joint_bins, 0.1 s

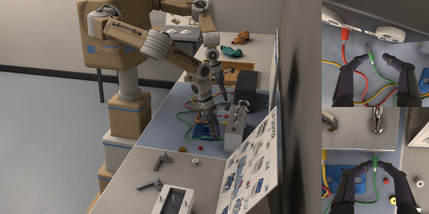R joints 87 27 -124 77 -43 -10 -129, 507 -276 908, 31 2 -95, 1 -100 -1, 8, tips 0 -14 145, 0 11 146. L joints 85 1 -122 71 -52 -13 -89, 486 104 912, 33 -1 -94, 30 -95 11, 32, tips 0 25 146, 0 -24 147. Torso joints 634. Base. Camera 647 -1442 1647, -28 84 -46, 95 30 -2

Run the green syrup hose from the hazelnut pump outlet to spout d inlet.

128 128 128 128 128 128 128 0 128 128 128 128 128 129 126 119 129 117 117 130 138 65 128 128 128 128 128 128 128 128 128 128
